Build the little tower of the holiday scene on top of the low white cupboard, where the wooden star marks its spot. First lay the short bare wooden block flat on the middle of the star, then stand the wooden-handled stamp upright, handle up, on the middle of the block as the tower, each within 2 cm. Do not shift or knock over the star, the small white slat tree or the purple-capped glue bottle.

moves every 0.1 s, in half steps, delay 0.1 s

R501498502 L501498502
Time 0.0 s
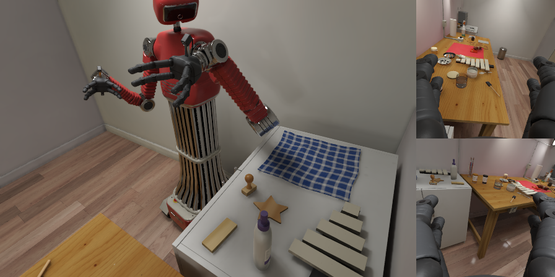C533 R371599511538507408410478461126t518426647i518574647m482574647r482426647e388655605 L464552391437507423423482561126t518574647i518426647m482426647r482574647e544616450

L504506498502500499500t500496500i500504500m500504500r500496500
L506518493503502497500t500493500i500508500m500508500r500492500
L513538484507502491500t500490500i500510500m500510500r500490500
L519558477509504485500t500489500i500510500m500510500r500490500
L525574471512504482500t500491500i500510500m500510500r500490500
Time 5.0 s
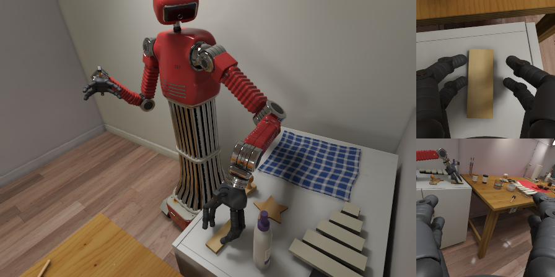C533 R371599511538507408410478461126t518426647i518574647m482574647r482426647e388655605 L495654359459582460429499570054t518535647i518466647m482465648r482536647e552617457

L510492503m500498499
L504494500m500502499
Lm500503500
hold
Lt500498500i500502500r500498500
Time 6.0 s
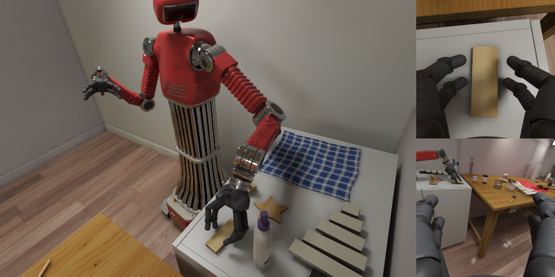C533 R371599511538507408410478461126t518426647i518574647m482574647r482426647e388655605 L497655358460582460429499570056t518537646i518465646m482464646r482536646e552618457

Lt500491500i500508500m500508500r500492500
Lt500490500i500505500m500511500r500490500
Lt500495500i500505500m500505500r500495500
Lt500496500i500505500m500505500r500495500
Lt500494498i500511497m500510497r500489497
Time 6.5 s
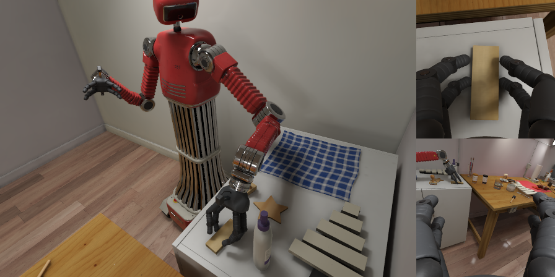C533 R371599511538507408410478461126t518426647i518574647m482574647r482426647e388655605 L497656358460582459428500570040t518527646i518471647m482471647r482528647e552618457

Lt500486495i500522493m500523493r500477492
Lt500482493i500526490m500529489r500471489
L500496500t500504502i500494502m500503500r500499500
L502484499r500499501
L505470502t500513505
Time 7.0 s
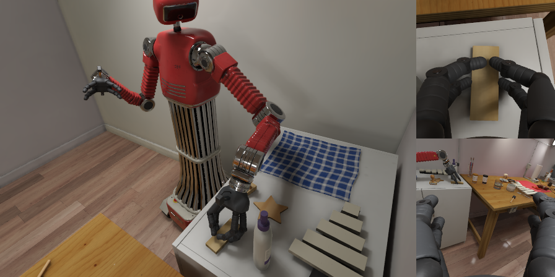C533 R371599511538507408410478461126t518426647i518574647m482574647r482426647e388655605 L497656358460582460428499570011t518516644i518489642m482473647r482527646e552618457

L517456510500492500500m500504500r500497500
L534454519500484500500i500497501r500496499
L550464527500474500500m500505500r500495499e528512536
L561482533500468500500r500494499e526526548
L569494537500464500500m500506499e526530554
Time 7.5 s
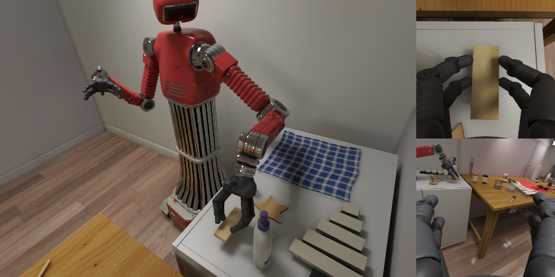C533 R371599511538507408410478461126t518426647i518574647m482574647r482426647e388655605 L504647361464582455421500562034t518525647i518475646m482472647r482528647e557617461

L572498538500464500500r500494499e523528556
L569502537500464500500m500507498r500493498e517528553
L569504537499462498500e514526550
L569504537499462498500m500508498r500492498e511526549
L566502536500464500500e510522546
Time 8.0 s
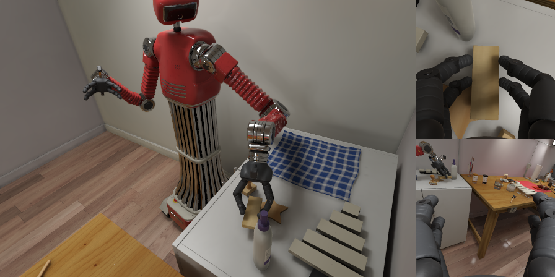C533 R371599511538507408410478461126t518426647i518574647m482574647r482426647e388655605 L524648371483582445405500530034t518525647i518475647m482473647r482527647e562624475

L563504533502468499500r500492498e507518538
L554502528502472499500m500509498r500491498
L541500520500478500500
L525500514499486498500m500509497
L514500507m500510497r500490498
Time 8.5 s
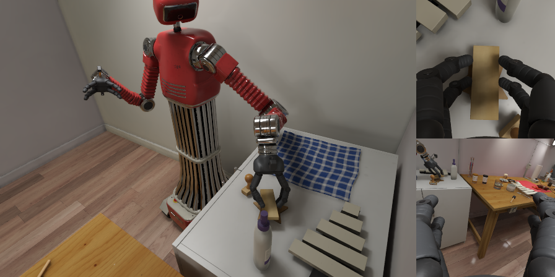C533 R371599511538507408410478461126t518426647i518574647m482574647r482426647e388655605 L537649378496582442400500506034t518525647i518475647m482473647r482527647e564629484

L505498502500498500500
Lm500510497
Lr500489497
Lm500511497
L500504500r500488497
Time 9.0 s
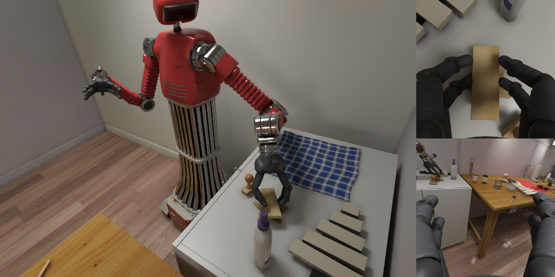C533 R371599511538507408410478461126t518426647i518574647m482574647r482426647e388655605 L539649378497582442400500504034t518525647i518475647m482473647r482527647e564629485

L498512501r500488497
L499520503m500512497r500487497
L501520502
L503518501
L501516502t500501500
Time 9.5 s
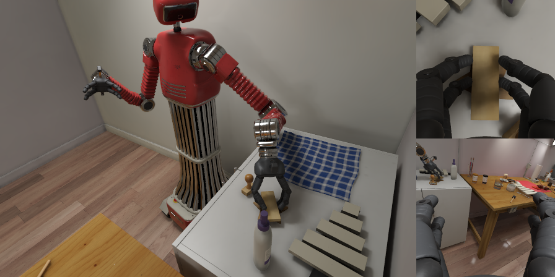C533 R371599511538507408410478461126t518426647i518574647m482574647r482426647e388655605 L538653379497582442400500504034t518525647i518475647m482473647r482527647e563630487

Lt500505500i500496500m500508498r500491497
Lt500508500i500492500m500504498r500495497
Lt500510500i500489500m500499499r500500498
Lt500511500i500488500m500494499r500505499
Lt500511500i500488500m500488500r500511500
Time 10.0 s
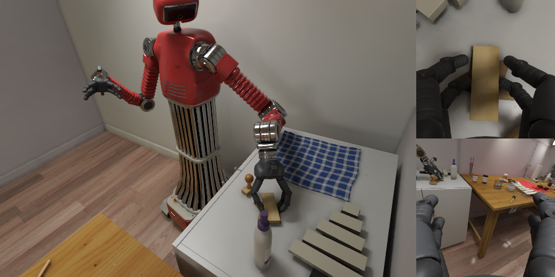C533 R371599511538507408410478461126t518426647i518574647m482574647r482426647e388655605 L538655379497582442400500504051t518534647i518467647m482472646r482528645e563631487

Li500492500m500487500r500513500
Lm500489501r500512501
hold
Lt500499500i500501500m500501500r500500501
L500490500t500496500i500504500m500504500r500497500
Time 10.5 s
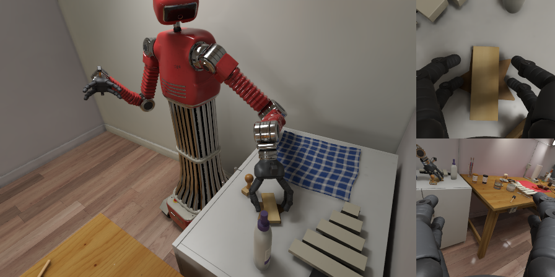C533 R371599511538507408410478461126t518426647i518574647m482574647r482426647e388655605 L538655379497582442400500504069t518543647i518458647m482458647r482542646e563631487

L500480500t500495500i500507500m500507500r500493500
L499462503t500486498i500520497m500519497r500480497
L498446505t500498500i500501500m500501500r500499500
L489434520502498499500t500498500i500501500m500500501r500500501e503488486
L476430538t500502501m500495501r500505501
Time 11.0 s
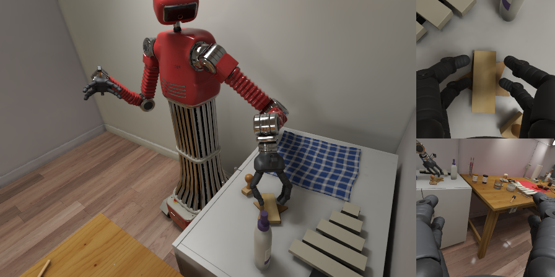C533 R371599511538507408410478461126t518426647i518574647m482574647r482426647e388655605 L538646379498582442400500504049t518534646i518469646m482469646r482531646e564629486

L464440556504498498500
L457458569504498500500t500499500
L456474572504498500500
L460484566
L469490551
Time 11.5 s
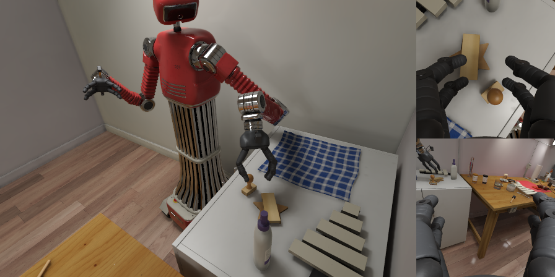C533 R371599511538507408410478461126t518426647i518574647m482574647r482426647e388655605 L528635395499583444400501502052t518534646i518466646m482466646r482534646e565628487

L479494534503500501500
L489496520e508494503
hold
hold
hold
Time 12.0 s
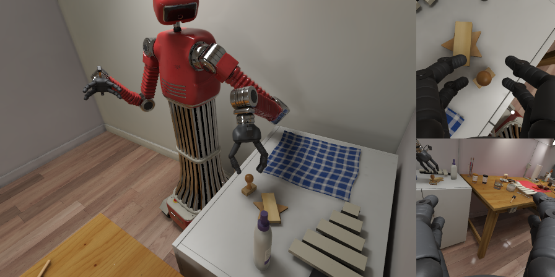C533 R371599511538507408410478461126t518426647i518574647m482574647r482426647e388655605 L524634402499584445400500502052t518534646i518466646m482466646r482534646e566628489

hold
L500498500
hold
L502498499
hold
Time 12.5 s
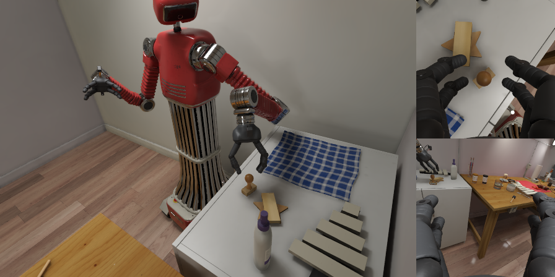C533 R371599511538507408410478461126t518426647i518574647m482574647r482426647e388655605 L524634402499584446400500502052t518534646i518466646m482466646r482534646e566628489

L500498500
hold
L500498500
L502506499i500501500m500501500r500499500
L501518497t500493499i500510499m500509499r500491499
